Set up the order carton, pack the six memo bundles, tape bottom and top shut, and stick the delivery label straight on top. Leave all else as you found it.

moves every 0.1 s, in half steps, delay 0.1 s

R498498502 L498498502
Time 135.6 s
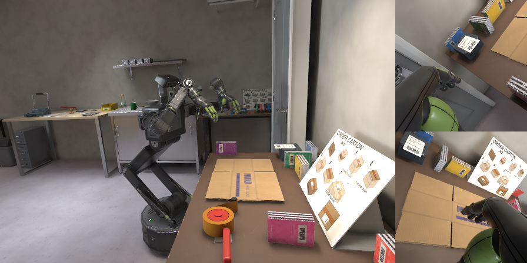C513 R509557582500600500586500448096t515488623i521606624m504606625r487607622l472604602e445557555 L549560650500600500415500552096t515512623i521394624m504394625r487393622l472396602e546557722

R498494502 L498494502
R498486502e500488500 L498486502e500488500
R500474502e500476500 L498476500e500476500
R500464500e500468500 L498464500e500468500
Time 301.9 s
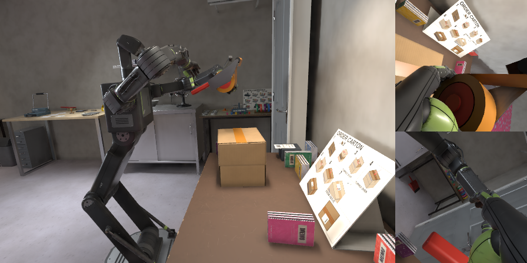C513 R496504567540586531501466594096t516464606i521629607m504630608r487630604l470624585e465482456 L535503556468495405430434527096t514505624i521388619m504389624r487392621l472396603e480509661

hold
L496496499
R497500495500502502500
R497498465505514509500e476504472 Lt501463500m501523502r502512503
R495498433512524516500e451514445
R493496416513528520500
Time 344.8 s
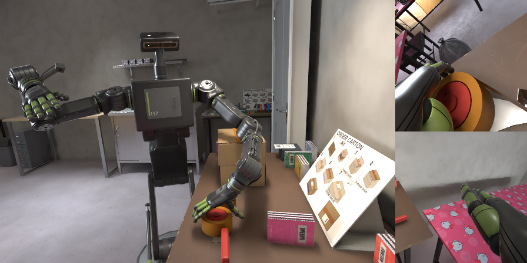C513 R403521418548588498543475413030t555604574i527644597m504653602r483645597l460623585e336528492 L512619433500600500600500492096t515533610i521374610m504373611r487373607l470378587e553556499

hold
Lt500495504i500506505m500504504r500505504l502505505
hold
Li500506505m500505504r500505504
Li500507505m500505504r500505504l500504504
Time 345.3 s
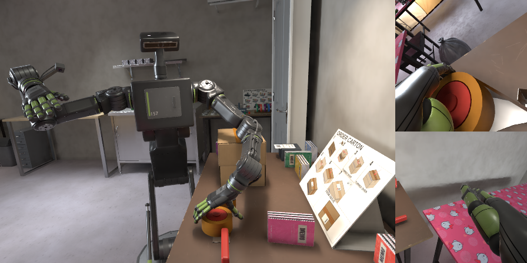C513 R403521418548588498543475413030t555604574i527644597m504653602r483645597l460623585e336528492 L512619433500600500600500492096t515529613i521379615m504377615r487377611l472382592e553556499

Li500507505m500505504r500504504
Lt500499501i500502501m500505504r500505503l500504504
L502498502t500504497m500506503r500505504l500505504
Lm500506504r500506504l500505504
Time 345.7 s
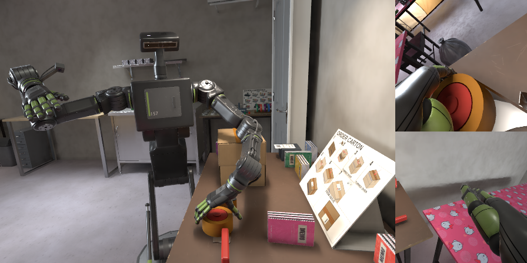C513 R403521418548588498543475413030t555604574i527644597m504653602r483645597l460623585e336528492 L512619433500600500600500492096t515527615i521383618m504383619r487382615l472386595e553556498

Lm500505503r500505503l500505503
Lm500505503r500506503l500504503
Lm500506503r500506503l500504503
Lt500501500l500505503
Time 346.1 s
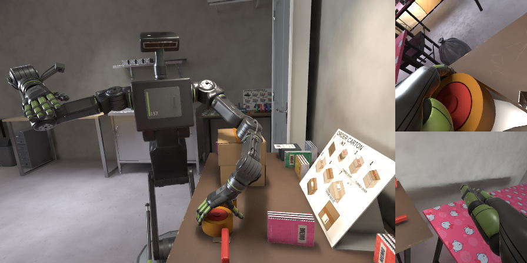C513 R403521418548588498543475413030t555604574i527644597m504653602r483645597l460623585e336528492 L512619433500600500600500492096t515531611i521382617m504389623r487389619l472392600e553556499

Lt500497502i500504502m500501500r500501501l500501501
Lt500487507i500510504m500504500
Lt501473512i500518506m500509500l500498499
Lt502461512i499522506m500513501
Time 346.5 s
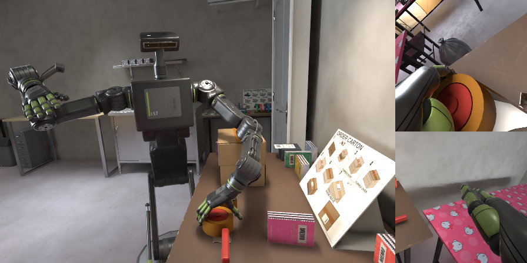C513 R403521418548588498543475413030t555604574i527644597m504653602r483645597l460623585e336528492 L512619433500600500600500492096t515524617i521388619m504391624r487391621l471394601e553556499

Lt502466507i499518504
Lt502463505i499524506m500519502r500509501l501506504
Lt501462503i499525507m500520502
Li499527506
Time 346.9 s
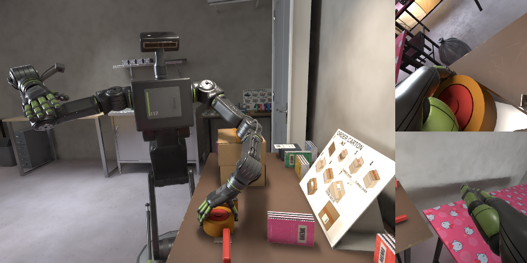C513 R403521418548588498543475413030t555604574i527644597m504653602r483645597l460623585e336528492 L512618433500600500600500491096t516511622i521393622m504394624r487396621l472397603e553556498

Li499529506m501520501r500506501
Lr501506501
hold
hold
L501496504t498464502i498531506
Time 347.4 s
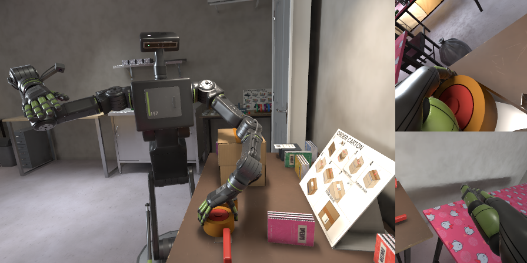C513 R403521418548588498543475413030t555604574i527644597m504653602r483645597l460623585e336528492 L512618433499600500600500492096t517511622i522391622m504395625r487398622l472400604e553556498

L501490504
L500484502
L500478500t496464501i498531506
L500476502e507486495
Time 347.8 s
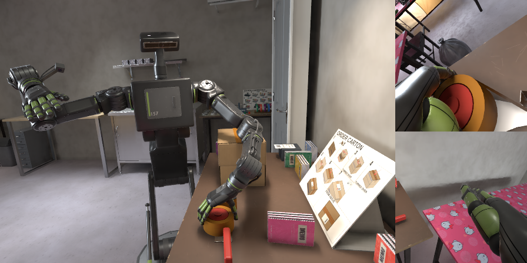C513 R403521417548588498543475413030t555604574i527644597m504653602r483645597l460623585e336528492 L513618433500600500600500492096t518511623i522389621m503394625r487397621l472400604e554556499

L500480502t494466501i498534506m502522500r501507501
L500484502
hold
hold
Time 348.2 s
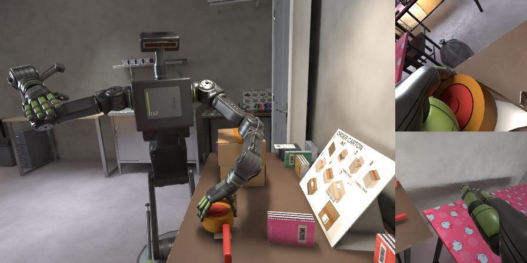C513 R403521418548588498543475413030t555604574i527644597m504653602r483645597l460623585e336528493 L512614433500600500600500492096t517510623i522390621m504394625r487397621l472400604e555554499

Lt494466501i498531506r502508502
L502488502
L502458502i498533506
L502422502
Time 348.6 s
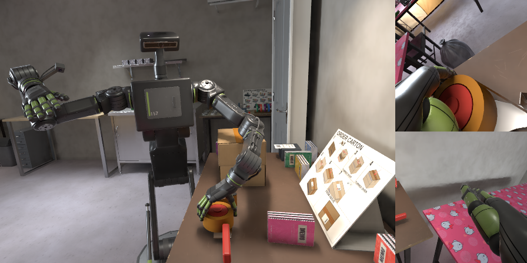C513 R403521418547588498543475413030t555604574i527644597m504653602r483645597l460623585e336528493 L512613433500600500600500492096t516509623i522390621m504394625r488397622l472400604e556554499

L499406504
L499404508
L499402510
L501400510t495467501i498530506r501508502e519458495
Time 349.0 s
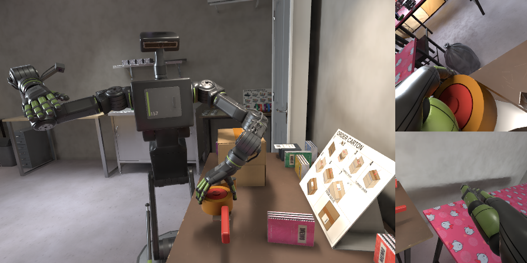C513 R403521418548588498543475413030t555604574i527644597m504653602r483645597l460623585e336528493 L512596433500600500600500492096t516511623i522390621m504393625r488396622l472400604e560548499

L500396512
L498396516i498533507
L497392520i498536507r502508502
L497392522
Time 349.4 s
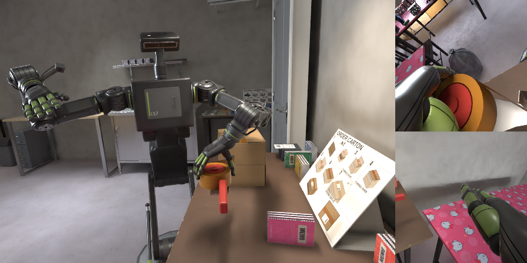C513 R403521418547588498543475413030t555604574i527644597m504653602r483645597l460623585e336528492 L512577435500600500600500492096t516510623i522388621m504392625r487395622l472400604e564539498

L497390524i498536507l500498499
L497388524e505448491
L497388524
L497398524t495469501l500501501
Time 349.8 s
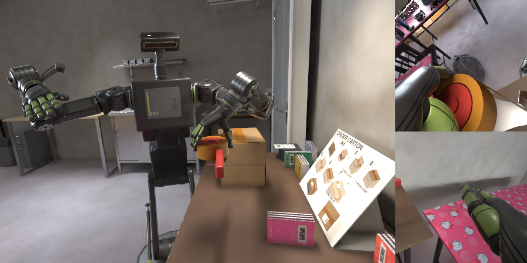C513 R403521418547588498543475413030t555604574i527644597m504653602r483645597l460623585e336528492 L511550440500600500600500492096t516510623i522388620m505392625r488395622l472398604e566530497

L500438516
L501476506
Li497537507l500503501
hold
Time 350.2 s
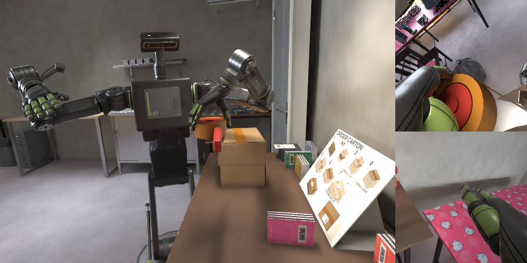C513 R403521418548588498543475413030t555604574i527644597m504653602r483645597l460623585e336528492 L511537443500600500600500492096t516510623i522388620m505392625r488395622l472400604e566523495

Ll500501500
Li498536507m501524500l501498499
L499496504
hold
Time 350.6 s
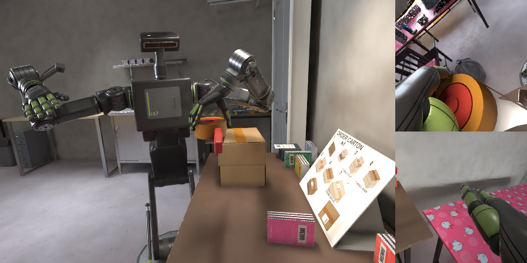C513 R403521418547588498543475413030t555604574i527644597m504653602r483645597l460623585e336528492 L511537443500600500600500492096t517510623i521388620m505392625r488395622l472401605e566523495

Li498537507l500502501
hold
L501496504
hold
B500500501
B498499507
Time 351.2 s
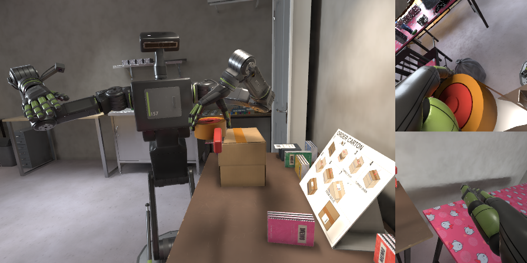C513 R403521418547588498543475413030t555604574i527644597m504653602r483645597l460623585e336528492 L511537443500600500600500492096t517510623i522388621m505392625r488395622l472400605e566523495

B496499514
B494498522
L501494506498500500500 B492497529
B490496537
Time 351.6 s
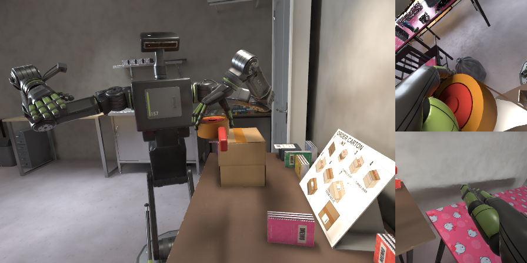C513 R408521417548588500547475415030t555604574i527644597m504653602r483645597l460623585e337528489 L514537446500600500600500496096t517510623i522388621m505392625r488395622l472400605e567523501

Li497538507r501509502l502502501 B489496543
B488496549
B486495555
L502496502i498537507r502509502 B484494561
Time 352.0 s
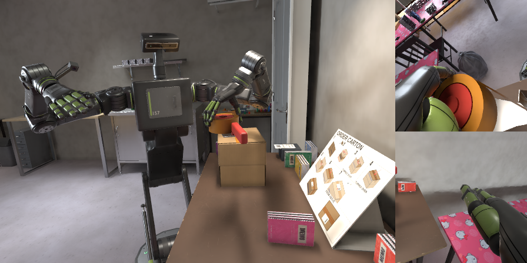C513 R423521417547588506557475422030t555604574i527644597m504653602r483645597l460623585e344528479 L525537460500600500600500509096t517510623i521388620m505392625r488395622l473401605e571523521

B483493565
B482493569
B481492573
Li498538507 B480492577
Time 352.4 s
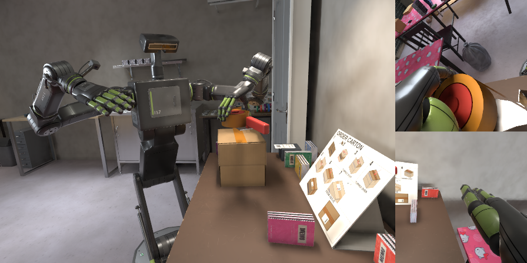C513 R446521420545588515571475435030t555604574i527644597m504653602r483645597l460623585e356528465 L538537482500600500596500528096t517510623i522388621m505392625r488395622l473401605e570523551

B479492580
B479491582
B479491583
B479491582
